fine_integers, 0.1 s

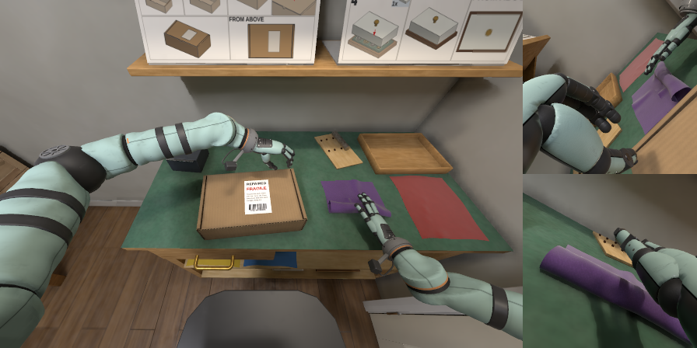R 374 -300 11, 46 28 -84, 89 -16 44, 25, tips 48 87 62, 22 120 81, 3 128 85. L 495 -62 144, 2 -39 -92, -3 92 -39, 29, tips 12 -19 104, 18 -60 105, 3 -60 105. Base. Head 0 43. Camera 153 -2 538, 62 0 -79, 0 -100 0
37358,-30024,1136,21575,19583,8470,2527,4797,8655,6244,2246,12038,8130,330,12847,8531,49490,-6202,14426,-555,30691,-6242,2853,1245,-1893,10425,1780,-5996,10499,307,-6018,10490,0,0,0,-16,7512

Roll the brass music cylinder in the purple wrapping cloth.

36899,-29772,-260,21548,19224,9345,2484,4634,8723,6246,2253,12046,8121,332,12848,8529,49521,-6186,14392,-556,30685,-6263,2879,1257,-1949,10428,1778,-5938,10496,309,-6023,10486,1,-11,2,-34,7510
